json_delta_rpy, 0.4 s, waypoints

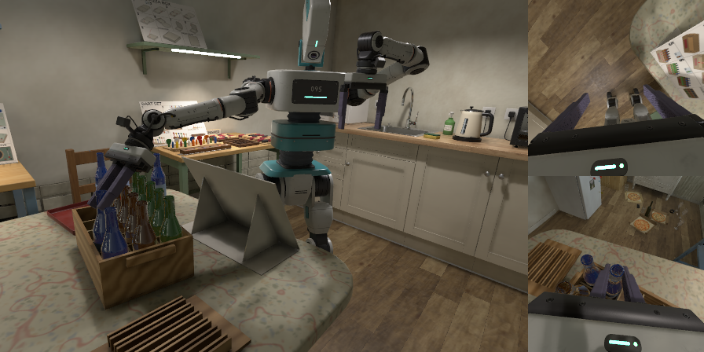R 571 -750 952, 50 -50 -70, -71 -71 0, 27. L 439 36 1128, 0 0 -100, 0 -100 0, 128. Base. Camera 1362 -558 1250, -92 27 -28, 27 96 4

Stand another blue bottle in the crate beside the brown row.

{"right": {"position": {"x": 0.0, "y": 0.3, "z": -21.7}, "grip": 0.41}, "left": {"position": {"x": -0.3, "y": 0.3, "z": 0.8}}, "base": {"forward": 0.5, "left": 0.0, "turn_left": 0.0}}
